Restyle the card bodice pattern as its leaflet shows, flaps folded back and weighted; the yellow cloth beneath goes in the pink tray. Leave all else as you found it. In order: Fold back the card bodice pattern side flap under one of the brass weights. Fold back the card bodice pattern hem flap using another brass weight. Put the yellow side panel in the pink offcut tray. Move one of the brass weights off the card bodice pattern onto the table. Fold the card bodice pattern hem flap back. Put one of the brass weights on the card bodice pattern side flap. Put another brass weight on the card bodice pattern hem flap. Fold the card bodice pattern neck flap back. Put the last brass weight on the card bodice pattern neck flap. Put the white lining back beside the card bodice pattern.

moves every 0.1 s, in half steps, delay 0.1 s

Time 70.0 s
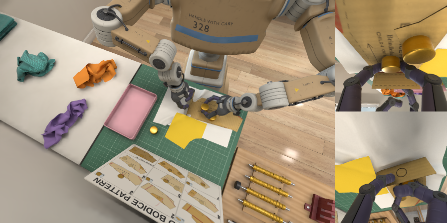C569 R510672323528595485565493576000t500500646i500511608e447591361 L532679322444579525464504407028t500522645i500478646e624614318

R523506494494500487500
R528514491493500486500
R526522492494500487500
R519526497
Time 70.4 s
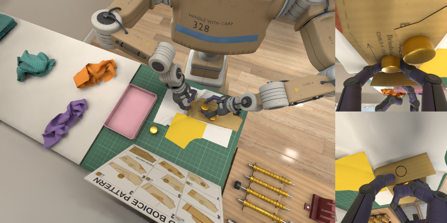C569 R514674321534592482565491576000t500500646i500511608e445594361 L532679322444579525464504407028t500522645i500478646e624614318

R513524498498500497500 L499500503
R507516500t500501500
hold
hold
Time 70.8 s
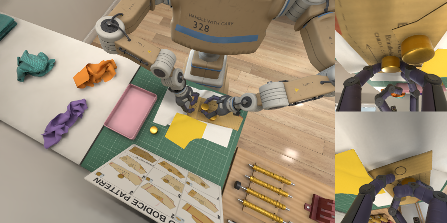C569 R517679320537591480564490576000t500500646i500511608e446599360 L532679322444579525464504407028t500522645i500477646e624614318

hold
Rt500499500
hold
hold
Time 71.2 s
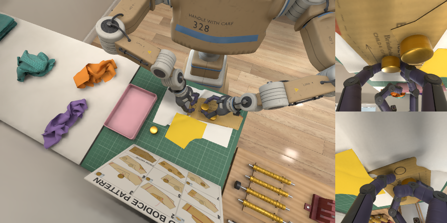C569 R517679320537591480564490576000t500501646i500511608e446599360 L532679322444579525464504407028t500522645i500477646e624614318

hold
Rt500499501
hold
hold
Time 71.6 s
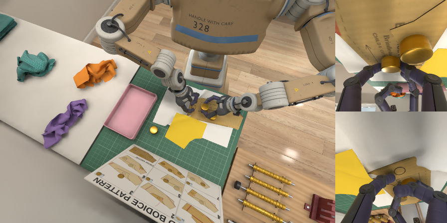C569 R517679320537591480564490576000t500500646i500511608e446599360 L532679322444579525464504407028t500522645i500477646e624614318

hold
hold
R499498503
hold
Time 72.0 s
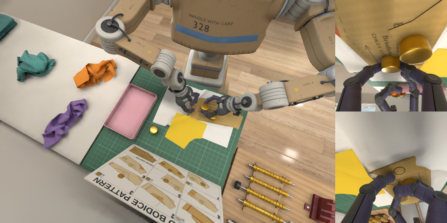C569 R517679320537591480564490576000t500500646i500511608e446599360 L532679322444579525464504407028t500522645i500477646e624614318

hold
hold
hold
hold
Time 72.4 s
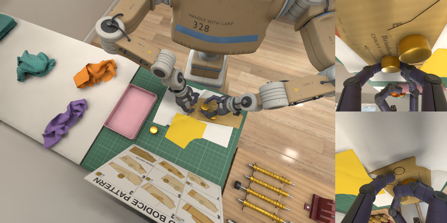C569 R517679320537591480564490576000t500500646i500511608e446599360 L532679322444579525464504407028t500522645i500477646e624614318

hold
L499492503499492498500
L498486504499484498500e507492500
L494482509498474501500
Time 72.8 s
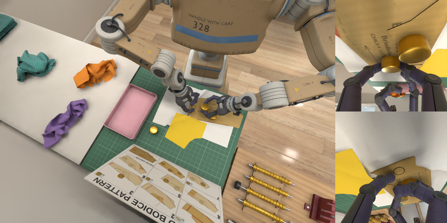C569 R517679320537591480564490576000t500500646i500511608e446599360 L532679322443579523467504406028t500522645i500478646e625614318

Rt500499500 L492484510498466501500
L491488511498462501500
L488492511497460499500
L487496513497460499500
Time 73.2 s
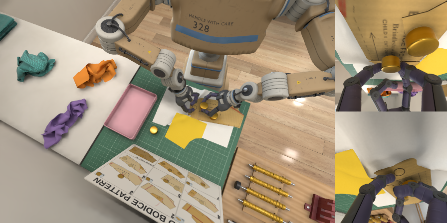C569 R517679320537591480564490576000t500500646i500511608e446599360 L531677323440579510487503401028t500522645i500478646e627615318

L487496513497462499500
L487496513498462501500
L486496512498464501500
L480496516497470499500
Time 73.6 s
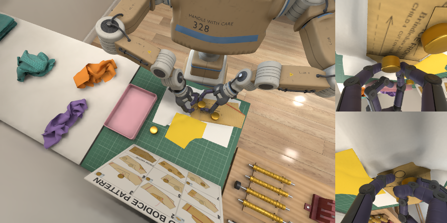C569 R517679320537591480564490576000t500500646i500511608e446599360 L528676325440579489519501402028t500522645i500478646e621616318

R498496504 L473498521497480499500
R483482511 L473502521
R468464517 L478506515500496500500
R452446518 L485502503
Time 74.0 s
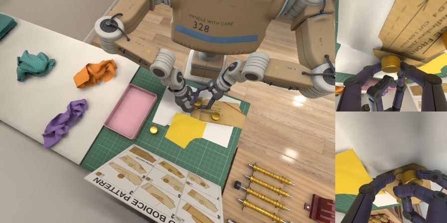C569 R516678321537591480564490576000t500500646i500511608e445599361 L523677328441579481531500405028t500522645i500478646e612616317

R444438517t500501500 L492498488
R443436512 L495496482
R453446505e468466531 L497498481
R471466503e482476520 L497502485
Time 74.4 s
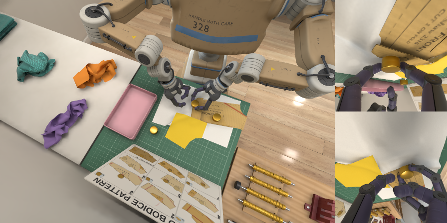C569 R505667324537591480564490576000t500500646i500511608e435592368 L521678326442579481532500405028t500522645i500478646e611617318

R491486501 L499504491
hold
hold
hold
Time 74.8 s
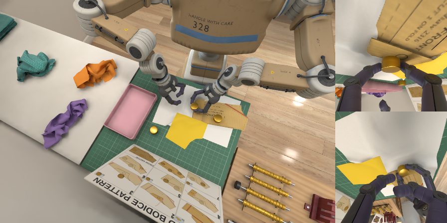C569 R501662324537591480564490576000t500500646i500511608e433589370 L520679324442579481532500405028t500522645i500478646e611617318

hold
hold
hold
hold
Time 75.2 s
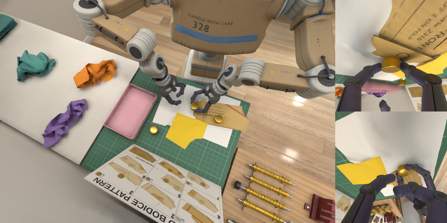C569 R501662324537591480564490576000t500500646i500511608e433589370 L520679324442579481532500405028t500522645i500478646e611617318

hold
hold
L501498502
hold
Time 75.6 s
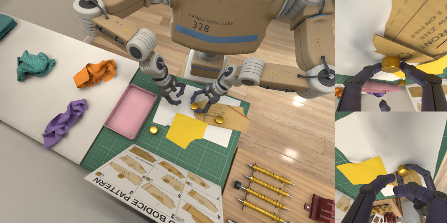C569 R501662324537591480564490576000t500500646i500511608e433589370 L520679324442579481532500405028t500522645i500478646e611617318

hold
hold
hold
hold
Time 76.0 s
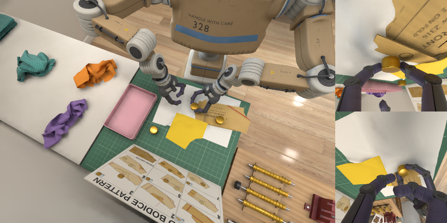C569 R501662324537591480564490576000t500500646i500511608e433589370 L520679324442579481532500405028t500522645i500478646e611617318

hold
hold
hold
hold
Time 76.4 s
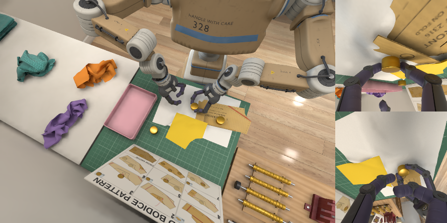C569 R501662324537591480564490576000t500500646i500511608e433589370 L520679324442579481532500405028t500522645i500478646e611617318

hold
Lt500479492i500530487
hold
hold
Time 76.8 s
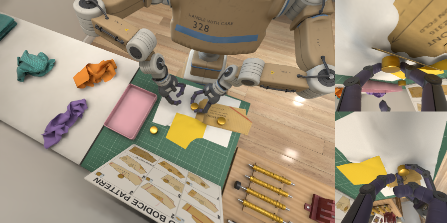C569 R501662324537591480564490576000t500500646i500511608e433589370 L520679324442579481531500405028t500522645i500477646e611618318

hold
hold
hold
hold
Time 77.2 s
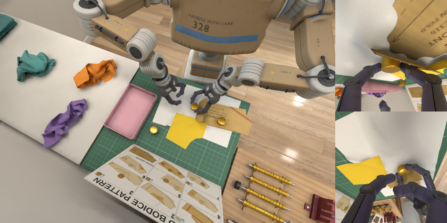C569 R501662324537591480564490576000t500500646i500511608e433589370 L520679324442579481532500405028t500522645i500477646e611618318

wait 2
L495470503
L489446505500504500500
L492434503500516500500e503452493
L507442500502528499500e524458496
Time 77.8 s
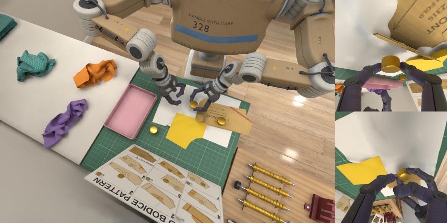C569 R501662324537591480564490576000t500500646i500511608e433589370 L519671324441579483527500404028t500522645i500477646e610611317

L525452495502536499500e547472497
L540466492503538501500e560486500
L550480488503538501500
L554492487503536501500
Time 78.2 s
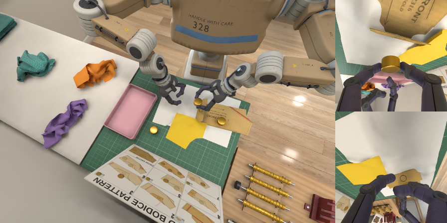C569 R501663324537591480564490576000t500500646i500511608e433589370 L524664323439579498505501400028t500522645i500477646e618607317

L557498488503536501500
R501498502 L558500490503536501500
L552498491503534501500
L542496491503528501500
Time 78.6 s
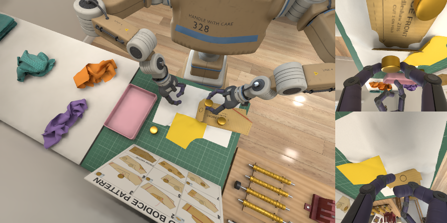C569 R501662324537591480564490576000t500500646i500511608e433589370 L537664321441579517477503403028t500522645i500477646e632607319

L525496495502516499500
L510498500
hold
L499496503500500500500
Rt500499500i500500501
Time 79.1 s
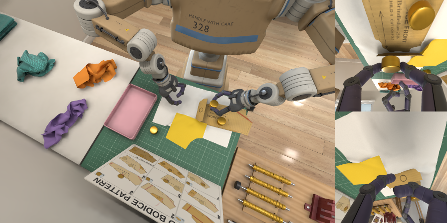C569 R501662324537591480564490576000t500500646i500511608e433589370 L540664320442579522470504405028t500522645i500477646e633607319

Rt500489504i500503511 L501496502
Rt500465508i500520531
Rt500446505i500546538
Rt500445498i500556526
Rt500457492i500541509
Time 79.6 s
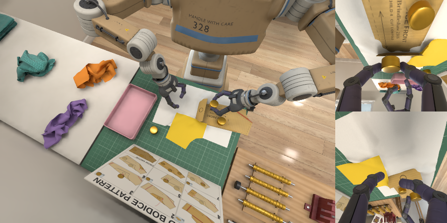C569 R501662324537591480564490576065t500459654i500540645e433589370 L540664320442579522470504405028t500522645i500477646e633607319

Rt500476493i500523499
hold
hold
hold
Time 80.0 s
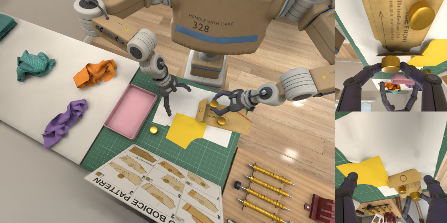C569 R501662324537591480564490576126t500426646i500574647e433589370 L540664320442579522470504405028t500522645i500477646e633607319

hold
R493498497497498499500t500505500i500494500
R483498490497496499500t500513500i500488500
R473498482497492499500t500512500i500489500
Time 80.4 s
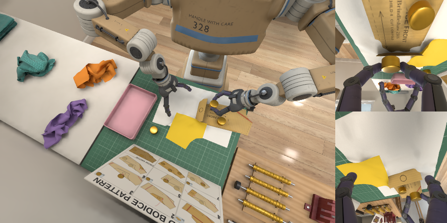C569 R500663323538590480564491577126t500429646i500571647e432589371 L540664320442579522470504405028t500522645i500477646e633607319

R467498476496492498500t500510500i500489500
R462498473496492498500t500507500i500489500
R461498471494490499500t500505500i500489500
R461498471493490497500t500505500i500489500
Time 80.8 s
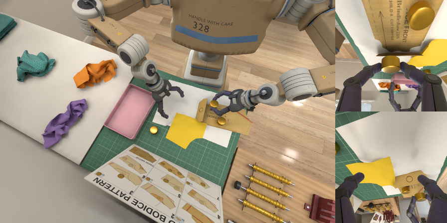C569 R494663318540590480559491580100t500441646i500558647e430590372 L540664320442579522470504405028t500522645i500477646e633607319

R458498470493490497500t500506500i500489500
R457498469494490499500t500507500i500489500
R460498469494490499500t500508500i500496500
R463498470494492499500t500508500i500496500
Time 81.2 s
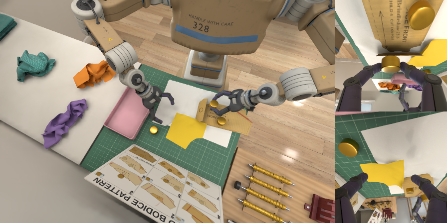C569 R486663311543588480553494585080t500448646i500545647e429591373 L540664320442579522470504405028t500522645i500477646e633607319

R461500471494492499500t500508500i500496500
R461506471493490497500t500503500i500500499
R461510471493490497500t500501500i500490499
R462516473494490499500t500503500i500498500
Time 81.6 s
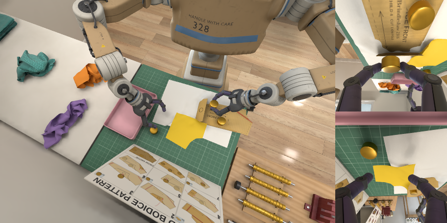C569 R477664304546586480546496589067t500457646i500541647e430592372 L540664320442579522470504405028t500522645i500477646e633607319

R466518475494492499500t500507499i500490499
R472518480494494499500t500503499i500502500
R478516486496494501500t500501500i500503500
R486512490496496501500
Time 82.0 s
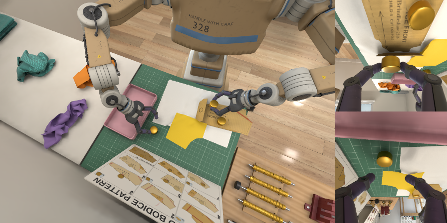C569 R470668298548585480540499592057t500462646i500535646e433595369 L540664320442579522470504405028t500522645i500477646e633607319

R491508494497498499500
hold
hold
hold
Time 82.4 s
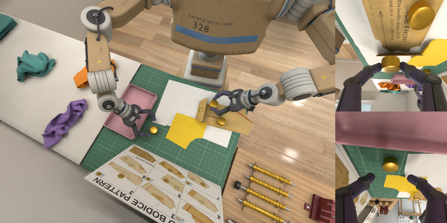C569 R468670297549585480538500592061t500461646i500539646e434596368 L540664320442579522470504405028t500522645i500477646e633607319

R508518497t500505500i500495500
R514540493
R514546495t500505500i500495500
R509536499t500505500i500495500
